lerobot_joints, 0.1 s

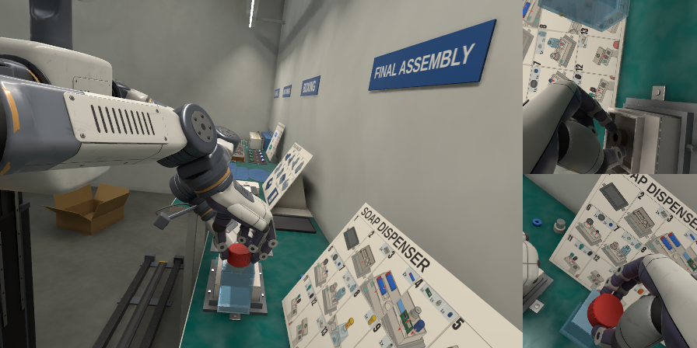R joints 95 71 -99 133 -121 59 -115, 464 -212 202, -2 14 -99, 99 14 0, 32, tips 15 22 124, 24 69 125, 6 70 125, -11 43 55, -22 42 50. L joints 72 13 -100 111 25 -82 53, 472 -55 80, 30 30 -91, -71 70 0, 8, tips 14 -29 124, 15 -62 126, 7 -44 68, -10 -40 60, -21 -40 54. Torso joints 690. Base. Camera 441 -680 447, 9 97 -22, 99 -6 12
{"right_j1.pos": 94.9, "right_j2.pos": 71.5, "right_j3.pos": -99.1, "right_j4.pos": 133.1, "right_j5.pos": -120.7, "right_j6.pos": 59.3, "right_j7.pos": -114.8, "right_grip.pos": 34, "right_thumb_x.pos": 14.6, "right_thumb_y.pos": 22.3, "right_thumb_z.pos": 124.2, "right_index_x.pos": 23.5, "right_index_y.pos": 69.5, "right_index_z.pos": 125.2, "right_middle_x.pos": 6.2, "right_middle_y.pos": 69.5, "right_middle_z.pos": 125.2, "right_ring_x.pos": -10.5, "right_ring_y.pos": 43.4, "right_ring_z.pos": 55.5, "right_little_x.pos": -22.2, "right_little_y.pos": 42.1, "right_little_z.pos": 50.4, "left_j1.pos": 72.4, "left_j2.pos": 13.5, "left_j3.pos": -99.9, "left_j4.pos": 111.4, "left_j5.pos": 24.9, "left_j6.pos": -82.2, "left_j7.pos": 53.3, "left_grip.pos": 9, "left_thumb_x.pos": 14.4, "left_thumb_y.pos": -29.3, "left_thumb_z.pos": 124.5, "left_index_x.pos": 15.2, "left_index_y.pos": -61.9, "left_index_z.pos": 126.3, "left_middle_x.pos": 6.8, "left_middle_y.pos": -43.6, "left_middle_z.pos": 67.9, "left_ring_x.pos": -9.6, "left_ring_y.pos": -40.3, "left_ring_z.pos": 59.8, "left_little_x.pos": -21.2, "left_little_y.pos": -40.0, "left_little_z.pos": 54.3, "t1.pos": 689.7, "forward.pos": 0.0, "left.pos": 0.0, "turn_left.pos": 0.0}

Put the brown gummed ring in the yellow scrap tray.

{"right_j1.pos": 94.8, "right_j2.pos": 71.4, "right_j3.pos": -99.2, "right_j4.pos": 133.1, "right_j5.pos": -120.9, "right_j6.pos": 59.2, "right_j7.pos": -114.8, "right_grip.pos": 19, "right_thumb_x.pos": 17.1, "right_thumb_y.pos": 44.9, "right_thumb_z.pos": 118.3, "right_index_x.pos": 22.0, "right_index_y.pos": 58.1, "right_index_z.pos": 122.5, "right_middle_x.pos": 6.0, "right_middle_y.pos": 58.0, "right_middle_z.pos": 121.3, "right_ring_x.pos": -10.7, "right_ring_y.pos": 43.7, "right_ring_z.pos": 55.4, "right_little_x.pos": -21.8, "right_little_y.pos": 42.1, "right_little_z.pos": 50.3, "left_j1.pos": 74.0, "left_j2.pos": 13.4, "left_j3.pos": -99.6, "left_j4.pos": 112.0, "left_j5.pos": 26.6, "left_j6.pos": -82.7, "left_j7.pos": 53.5, "left_grip.pos": 0, "left_thumb_x.pos": 16.5, "left_thumb_y.pos": -45.8, "left_thumb_z.pos": 119.8, "left_index_x.pos": 18.1, "left_index_y.pos": -43.7, "left_index_z.pos": 120.4, "left_middle_x.pos": 6.8, "left_middle_y.pos": -43.6, "left_middle_z.pos": 65.3, "left_ring_x.pos": -9.6, "left_ring_y.pos": -40.9, "left_ring_z.pos": 58.1, "left_little_x.pos": -21.0, "left_little_y.pos": -40.5, "left_little_z.pos": 53.3, "t1.pos": 690.7, "forward.pos": 0.0, "left.pos": 0.0, "turn_left.pos": 0.0}
